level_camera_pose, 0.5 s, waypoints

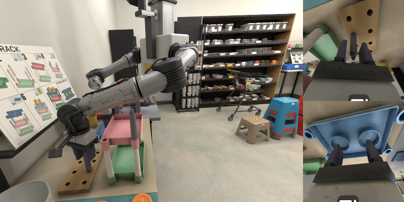R -259 374 712, 0 100 0, -6 0 100, 63. L -251 340 402, 0 100 0, -93 0 36, 35. Base. Camera 1280, -1 33 94, 100 4 0
R435594428500600500494500600063 L437585350500600500407500536035 B500500500

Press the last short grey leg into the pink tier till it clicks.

L437586350500600500407500537007
